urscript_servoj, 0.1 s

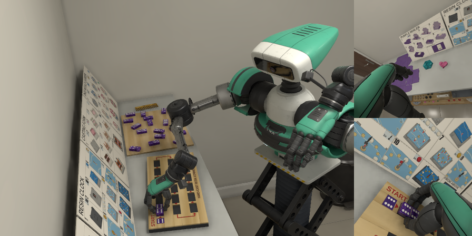R joints 74 36 -82 101 34 -93 93, 540 -129 39, 2 -3 -100, 87 -49 3, 24, tips 15 26 124, 24 65 126, 6 65 126, -10 43 56, -22 42 51. L joints 111 83 -50 119 97 -107 37, 341 332 419, 3 -1 -100, -100 -1 -3, 96, tips 15 12 123, 21 -106 124, 4 -106 125, -13 -107 122, -28 -104 102. Torso joints 290. Base. Camera 1042 888 992, -46 -76 -46, -84 54 -7
servoj([1.2919, 0.6248, -1.4355, 1.7713, 0.5958, -1.6183, 1.6291]) # right
rq_move(191) # right
set_thumb([0.015, 0.026, 0.124]) # right
set_index([0.024, 0.065, 0.126]) # right
set_middle([0.006, 0.065, 0.126]) # right
set_ring([-0.010, 0.043, 0.056]) # right
set_little([-0.022, 0.042, 0.051]) # right
servoj([1.9355, 1.4533, -0.8681, 2.0846, 1.6884, -1.8676, 0.6443]) # left
rq_move(0) # left
set_thumb([0.015, 0.012, 0.123]) # left
set_index([0.021, -0.106, 0.124]) # left
set_middle([0.004, -0.106, 0.125]) # left
set_ring([-0.013, -0.107, 0.122]) # left
set_little([-0.028, -0.104, 0.102]) # left
set_torso([0.290])
set_base([0.000, 0.000, 0.0000])

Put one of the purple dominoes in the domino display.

servoj([1.2918, 0.6236, -1.4372, 1.7710, 0.5939, -1.6188, 1.6300]) # right
rq_move(175) # right
set_thumb([0.015, 0.021, 0.124]) # right
set_index([0.024, 0.069, 0.126]) # right
set_middle([0.006, 0.070, 0.126]) # right
set_ring([-0.011, 0.042, 0.056]) # right
set_little([-0.021, 0.042, 0.051]) # right
set_base([0.000, 0.000, 0.0007])
